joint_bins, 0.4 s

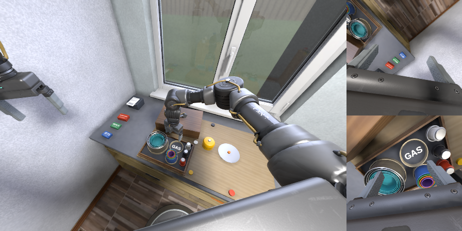R joints 84 11 -108 79 -70 -2 30, 549 -112 149, 0 0 -100, -79 -61 0, 98. L joints 146 38 -130 108 -76 39 150, 470 329 521, 0 0 -100, 0 100 0, 110. Torso joints 841. Base. Camera 129 -18 778, 68 -15 -72, -22 -98 0

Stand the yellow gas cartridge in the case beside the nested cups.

129 174 127 165 129 117 119 226 128 128 128 128 128 128 128 255 128 128 128 128
